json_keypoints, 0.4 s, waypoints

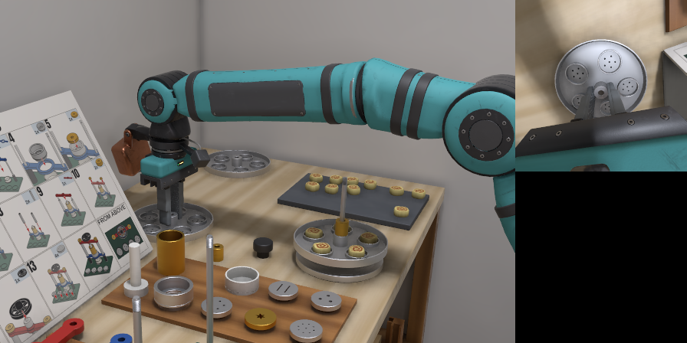R 823 -398 21, 0 0 -100, 47 88 0, 23. Camera 623 743 536, 3 -94 -35, -100 -4 2
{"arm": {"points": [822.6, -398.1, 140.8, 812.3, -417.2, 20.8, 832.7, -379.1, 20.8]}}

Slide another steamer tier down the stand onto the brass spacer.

{"arm": {"points": [800.5, -383.9, 185.9, 795.4, -392.5, 65.9, 804.9, -375.0, 65.9]}}
